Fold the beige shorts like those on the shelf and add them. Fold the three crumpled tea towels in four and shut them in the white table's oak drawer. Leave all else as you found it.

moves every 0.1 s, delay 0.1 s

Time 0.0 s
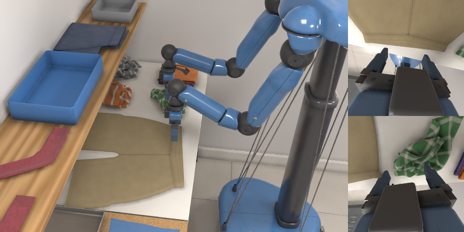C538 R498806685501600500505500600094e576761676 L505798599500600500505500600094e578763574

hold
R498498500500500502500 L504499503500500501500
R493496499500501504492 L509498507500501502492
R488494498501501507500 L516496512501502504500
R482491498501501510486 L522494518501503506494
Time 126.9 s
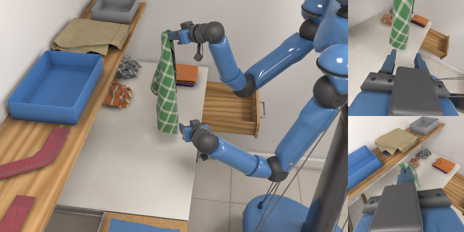C538 R499693622436540565571500570002e574738603 L518764570478541589597500525052e599780528

hold
hold
hold
hold
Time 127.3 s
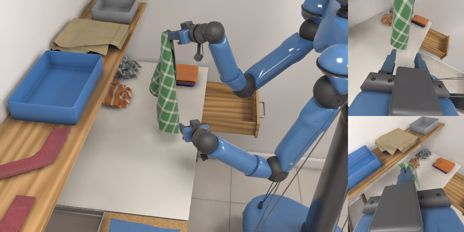C538 R499693622436540565571500570002e574738603 L518764570478541589597500525052e599780528

hold
hold
hold
hold
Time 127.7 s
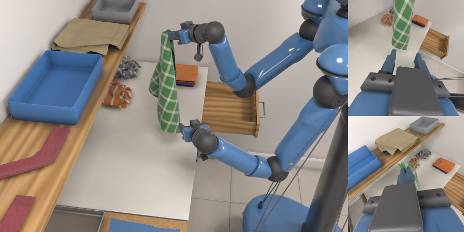C538 R499693622436540565571500570002e574738603 L518764571478541589597500525052e599780528

R500497500 L500503503501500500500
R500494500 L501506507502499501500
R501491500501500501500 L501510513503499501500
R501489501502500502500 L501512517504498501500
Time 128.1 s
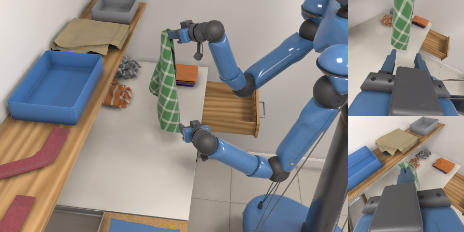C538 R499691622436540565571500570002e573737603 L518766573477539589597500525052e601781529

R501487500 L501514519505498502500
R500486500501501501500 L501516520506498502500
R500486500502501502500 L501517521506498502500
R500486500502500502500 L501517521505498502500
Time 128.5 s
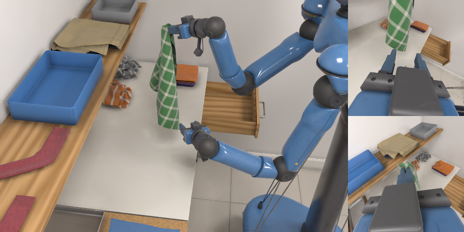C538 R499686622435537567572500570002e572734602 L518772581473531591596500528052e607783531

R501486500 L501516521505497502500
R501485500502500502500 L501516521505497501500
R500485500 L501516520505498502500
R500485500502500502500 L501516520505498502500
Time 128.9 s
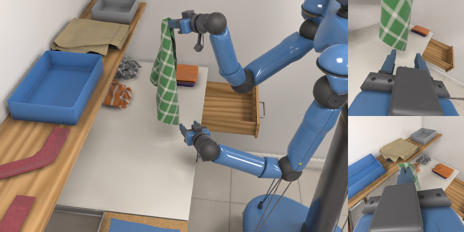C538 R499680622434534567571500570002e571731600 L518780591469523592595500531052e614785533

R500486500 L501515519505498502500
R500488500501500501500 L501514517505498501500
R501491500501500501500 L501510513504499501500
R501494500501500501500 L501507509502499501500
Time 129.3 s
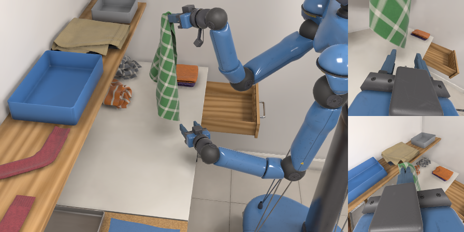C538 R499674622433531568571500570002e570727599 L519787599466515593594500534052e618785535

R500496500
L500501501
hold
hold
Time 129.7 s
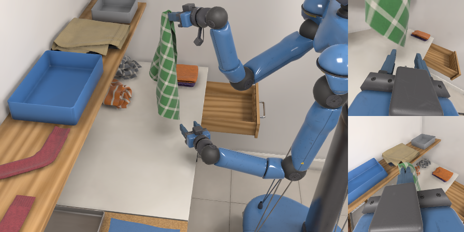C538 R499673622433531568571500570002e570727599 L519788600466514593594500535052e618785535

hold
L499500503
L497501507501500500500
L496502512
L494502516
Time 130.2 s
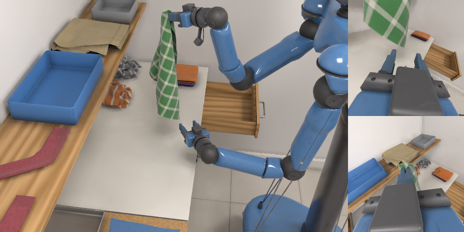C538 R499673622433531568571500570002e570727599 L518788603466513593594500535052e617785535

L493504518
L493504519
L493504519
L493504519
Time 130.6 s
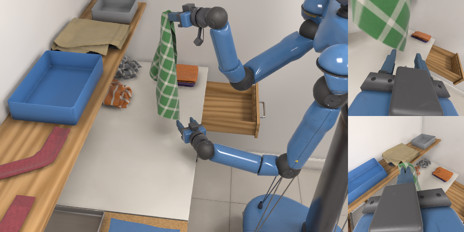C538 R499673622433531568571500570002e570727599 L515790611466513593594500535052e613785537

L492504519
L492504519
L493504518
L494503516
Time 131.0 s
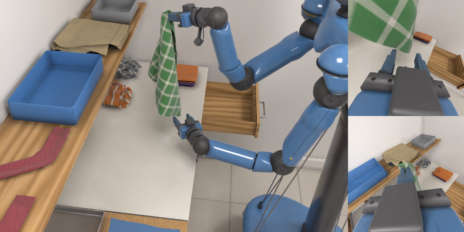C538 R499673622433531568571500570002e570727599 L511792620466513593594500535052e607783541

L496502513
L497502508
L499501504
hold
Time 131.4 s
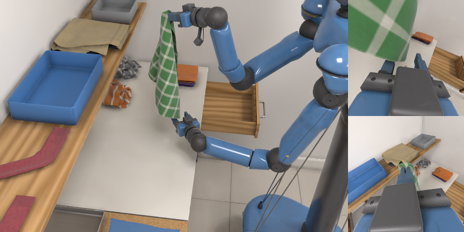C538 R499673622433531568571500570002e570727599 L510793624466513593594500535052e605782542

hold
hold
hold
hold
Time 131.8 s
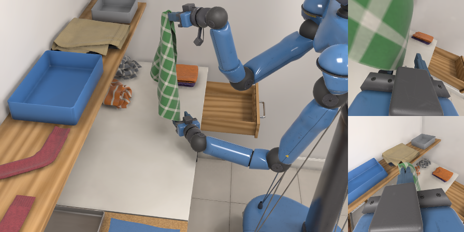C538 R499673622433531568571500570002e570727599 L510793624466513593594500535052e605782542

hold
hold
hold
hold
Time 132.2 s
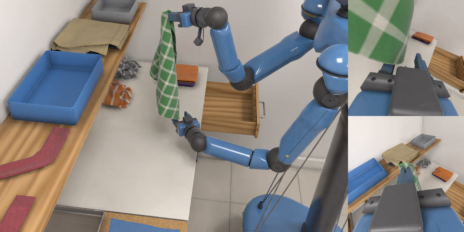C538 R499673622433531568571500570002e570727599 L510793624466513593594500535052e605782542

hold
hold
hold
hold
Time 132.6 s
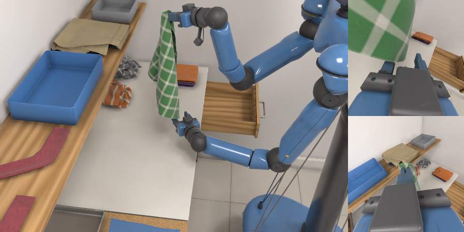C538 R499673622433531568571500570002e570727599 L510793624466513593594500535052e605782542

hold
hold
hold
hold
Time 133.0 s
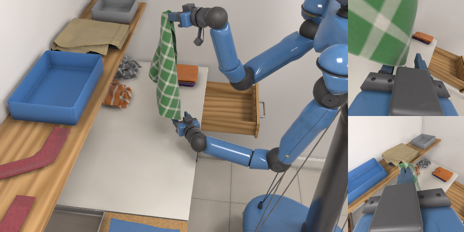C538 R499673622433531568571500570002e570727599 L510793624466513593594500535052e605782542

hold
hold
hold
L500500500500500500460
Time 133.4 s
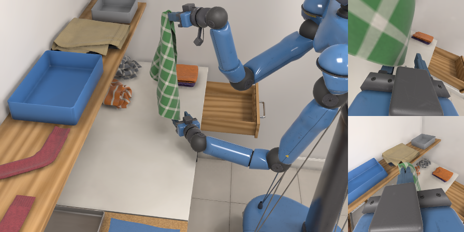C538 R499673622433531568571500570002e570727599 L510793624466513593594500535052e605782542

L500500500500500500460
L500499500500500500460
L500499500500500500460
L500499500500500500469
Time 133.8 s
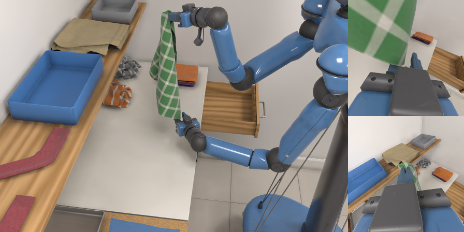C538 R499673622433531568571500570002e570727599 L510793624466513593594500535016e605782542

hold
hold
hold
hold
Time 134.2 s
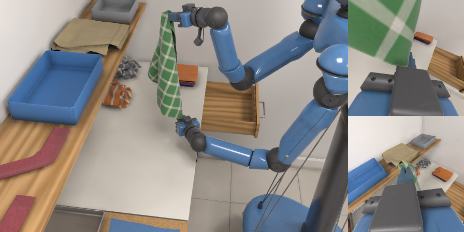C538 R499673622433531568571500570002e570727599 L509793624466513593594500535006e605782542

hold
hold
hold
hold
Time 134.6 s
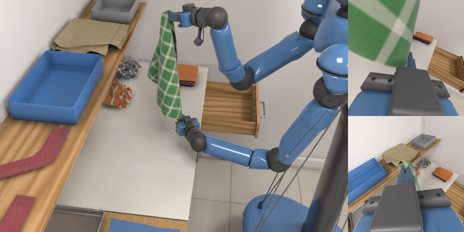C538 R499673622433531568571500570002e570727599 L509793624466513593594500535006e605782542

hold
hold
hold
hold
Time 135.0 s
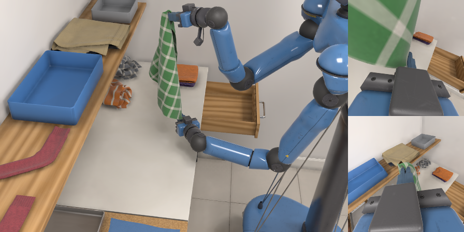C538 R499673622433531568571500570002e570727599 L510793624466513593594500535006e605782542

hold
hold
hold
hold
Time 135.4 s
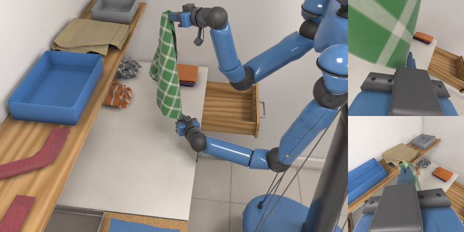C538 R499673622433531568571500570002e570727599 L510793624466513593594500535006e605782542

hold
hold
hold
hold
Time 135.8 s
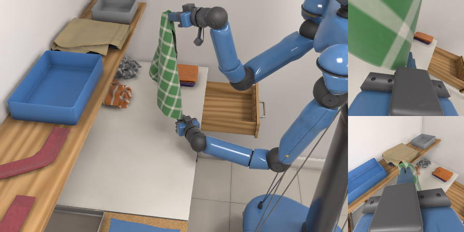C538 R499673622433531568571500570002e570727599 L509793624466513593594500535006e605782542

hold
R502504502501498499500 L500499495498500501500
R503509504503495497500 L500497490496499503500
R504514506505493495500 L501495484494498504500
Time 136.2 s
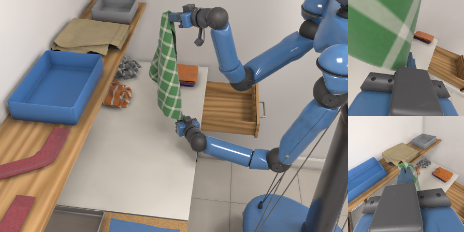C538 R499674623432531567570499572002e570728600 L509793623465515593594502535006e605782542

R505519508506491494500 L501494479493497505500
R506523509506489493500 L500492475492497506500
R506525510507488492500 L500491474490497507500
R506526510507487492500 L500492474490497507500
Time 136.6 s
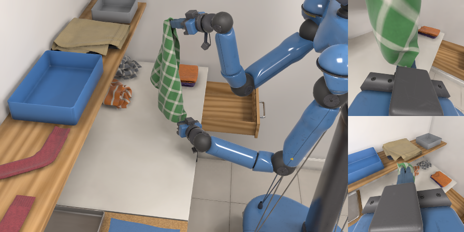C538 R501683626425532558557486581002e572737604 L509790613460522589592514538006e609783539

R506526511507487492500 L500491474491497506500
R506525511507488492500 L499491474491497506500
R507526510507488491500 L499491475490497507500
R507527510507487491500 L499491475490497507500
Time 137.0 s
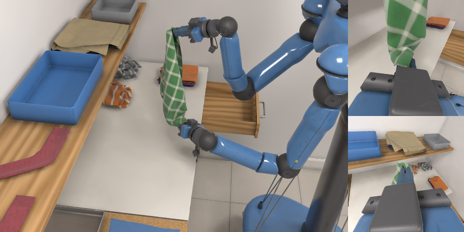C538 R504695631419536547538471588002e576748612 L509786601453530583588528539006e613784537

R506526510508487492500 L499490475490497506500
R506526511508487492500 L499490476491497506500
R507527511507487492500 L499490476491497507500
R507527511507487492500 L499490477490497507500
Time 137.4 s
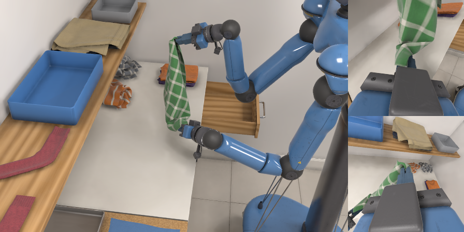C538 R507707635416542535515457589002e581757621 L509782590446537576582542538006e615785535

R507527510507487492500 L498490477490497506500
R507527510508488492500 L499490477490498504500
R507528511509488493500 L499490477490499502500
R507528512509488493500 L499490478489499502500
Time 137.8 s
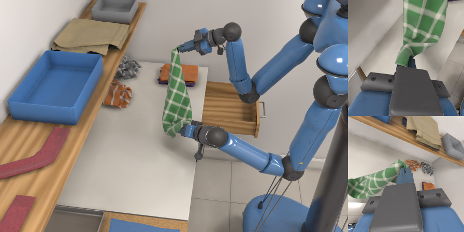C538 R510719640416548524493446584002e587764629 L508778580441544568577554533006e616785534

R507528512509488493500 L499490478489499502500
R507527512509488493500 L499489478490500501500
R507528512509488493500 L499489478490500501500
R507528512509488493500 L499489479489499501500
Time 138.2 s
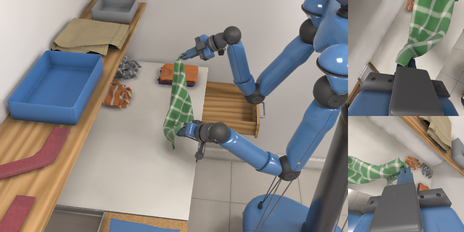C538 R513731645418555515472437573002e595771637 L507773570439552560576561524006e612784534

R507528512509488493500 L499489479489499501500
R507529513509488492500 L499489479489499502500
R507529513509488492500 L499489480489499502500
R508529513509488493500 L499488480489499501500
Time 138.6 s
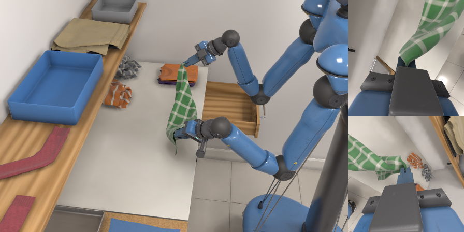C538 R516746651423563507450433554002e604777643 L507768560436561548573566513006e606783533

R508529513510488493500 L499488480490499501500
R507527512509489494500 L499489482490500501500
R506524511508490494500 L499490484491500501500
R505519509506492495500 L499492487493499501500
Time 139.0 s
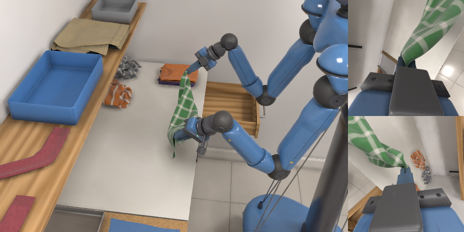C538 R519758657429570503435432535002e611780646 L506763552435566538572569504006e601781532

R504513506504495497500 L499493491495499501500
R502507503502498498500 L500496496
R501501501501499499500
R500499500
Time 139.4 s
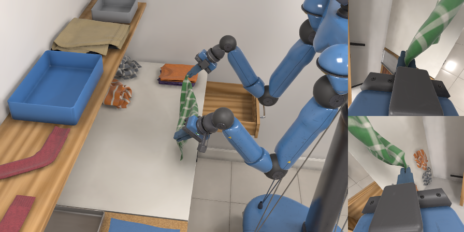C538 R520762658431572503431433529002e612780646 L506761549434567535572570501006e599780531

hold
hold
hold
hold
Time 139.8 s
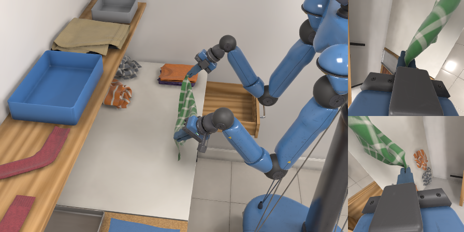C538 R520762658431572503431433529002e612780646 L506761549434567535572570501006e599781532

hold
hold
hold
hold
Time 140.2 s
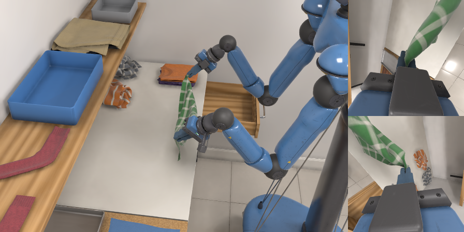C538 R520762658431572503432433529002e612780646 L506761549434567535572570501006e599781532

hold
hold
hold
hold
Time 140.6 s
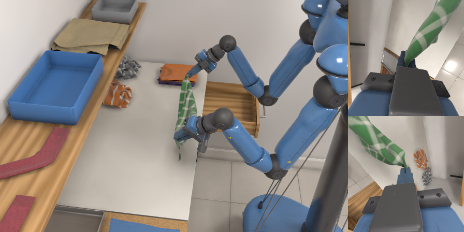C538 R520762658431572503432433529002e612780646 L506761549434567535572570501006e599781532

hold
hold
hold
hold
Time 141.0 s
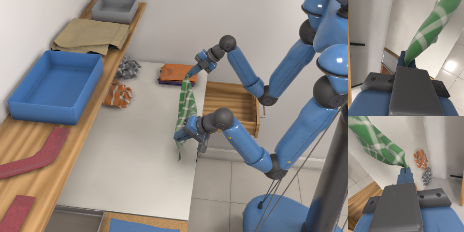C538 R520762658431572503432433529002e612780646 L506761549434567535572570501006e599781532

hold
hold
hold
hold
hold
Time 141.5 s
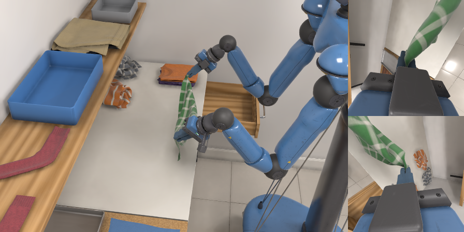C538 R520762658431572503432433529002e612780646 L506761549434567535572570501006e599781532

hold
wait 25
R500502502 L499502497
R499505504501499500500 L498505494
R498509506502498500500 L496509492
